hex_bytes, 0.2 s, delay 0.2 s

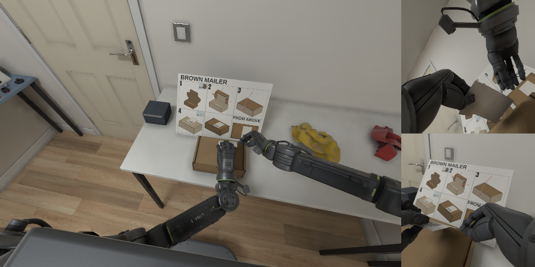R 173 559 385, -54 81 23, 16 -17 97, 0, tips 11 42 102, 21 41 104, 3 42 106, -11 55 102, -23 43 92. L 102 527 350, -2 41 91, -12 91 -41, 0, tips 13 -36 103, 17 -45 105, 3 -44 106, -10 -39 101, -23 -41 92. Base. Head 8 52. Camera 683, 0 79 61, 100 0 0

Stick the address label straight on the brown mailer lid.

800800800800800800FFE8008008008008008008008008008008008008008008008168837F88057F4823FFF7F380F801800800800800800800800800800800800800800800800800800
